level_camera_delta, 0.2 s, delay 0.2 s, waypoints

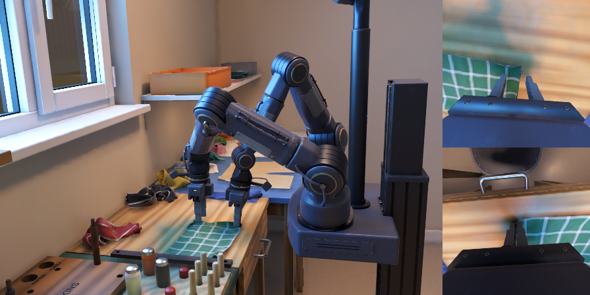R 31 573 1351, -11 99 2, -25 0 -97, 3. L -91 561 1392, -1 100 -3, 25 3 97, 42. Base. Camera 1353, -1 23 97, 100 4 0

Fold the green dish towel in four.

R500500499501500501503 L499508495500499500500 B500500500
